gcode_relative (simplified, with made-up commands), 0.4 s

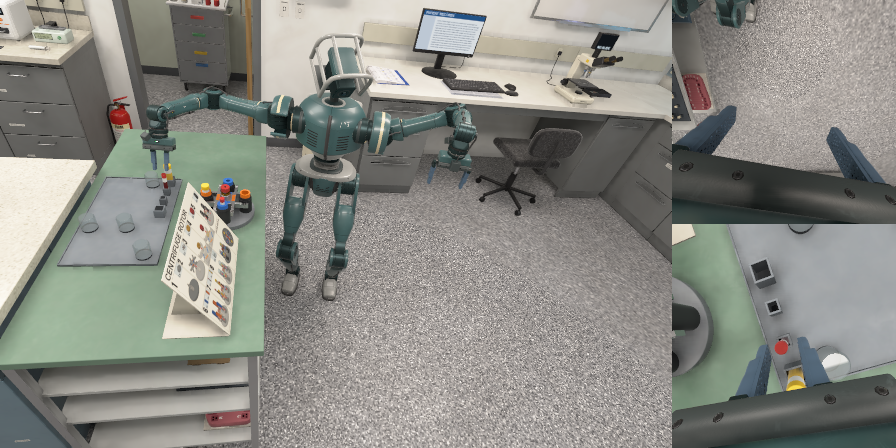R 341 -635 138, 34 4 -94, 14 -99 0, 33. L 335 473 285, 0 0 -100, 0 100 0, 110. Base. Camera 1545 81 1034, -76 1 -65, -10 99 13

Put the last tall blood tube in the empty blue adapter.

T1 G91 G1 X-0.6 Y4.6 Z-30.3 A0.1 B0.2 C0.0 S33.4
